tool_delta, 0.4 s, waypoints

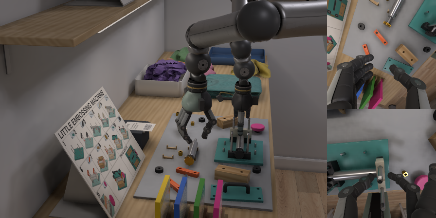R 286 688 1610, 0 100 2, 19 -2 98, 31, tips 0 -26 145, 23 102 129, 0 22 147, -23 102 130. L 98 588 1329, -1 100 0, 97 1 23, 38, tips 0 28 145, 23 -27 147, 0 -27 147, -23 -27 147. Base. Camera 765, 0 35 94, 100 1 0

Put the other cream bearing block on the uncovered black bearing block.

R501501451500500500499t500500500i500500500m500502500r500500500 L500500500500500500501t500501500i500500500m500499500r500499500 B500500500
